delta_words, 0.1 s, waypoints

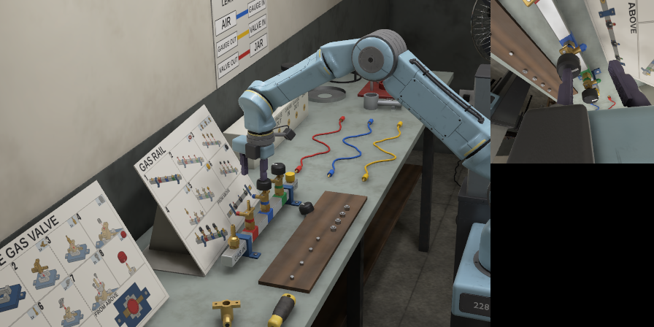R 3 781 1745, -1 100 1, -78 -2 63, 49. Base. Camera 925, -2 39 92, 100 5 0

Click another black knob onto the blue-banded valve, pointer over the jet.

R down 22 tipright 1 B500500500
